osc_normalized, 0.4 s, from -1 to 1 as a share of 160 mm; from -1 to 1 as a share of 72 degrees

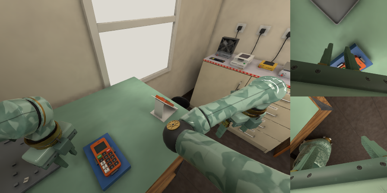R 402 -424 47, 0 0 -100, 2 -100 0, 110. L 421 190 64, 1 -1 -100, 88 -47 1, 29. Base. Camera 204 -18 461, 75 -17 -63, -21 -98 0

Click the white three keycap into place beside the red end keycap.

[0.000, 0.000, 0.000, 0.000, 0.000, 0.000, -1.00, -0.077, 0.656, -0.019, 0.003, 0.005, 0.398, 0.47, 0.000, 0.000, 0.000]
